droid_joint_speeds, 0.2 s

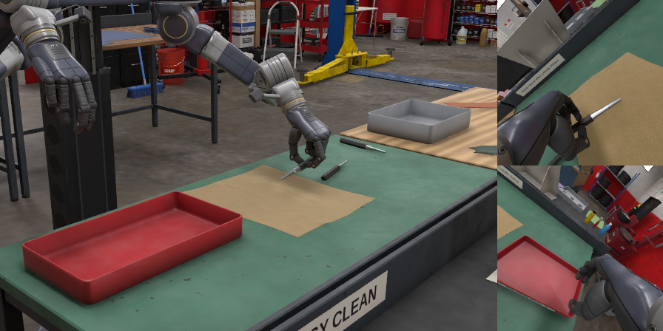R joints 69 74 -49 104 65 -98 19, 474 -353 244, 0 0 -100, 100 0 0, 40, tips 15 19 124, 23 74 125, 6 74 125, -10 40 66, -21 39 59. L joints 42 57 -73 93 32 -78 43, 571 178 57, -1 0 -100, -100 -4 1, 4, tips 18 -31 107, 19 -55 108, 6 -45 63, -10 -43 56, -22 -41 51. Torso joints 542. Base. Camera 1428 -901 520, -66 68 -32, 72 70 1

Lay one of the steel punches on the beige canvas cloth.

[0.00, 0.00, 0.00, 0.01, 0.00, 0.00, 0.00, 0.58, 0.000, 0.000, 0.000, 0.000, 0.000, 0.000, 0.000, 0.000, 0.000, 0.000, 0.000, 0.000, 0.000, 0.000, 0.000, -0.74, 0.17, 0.11, -0.59, -0.02, 0.12, 0.17, 1.00, 0.000, 0.000, 0.000, 0.000, 0.000, 0.000, 0.000, 0.000, 0.000, 0.000, 0.000, 0.000, 0.000, 0.000, 0.000, -0.001, 0.000, 0.000, 0.00]
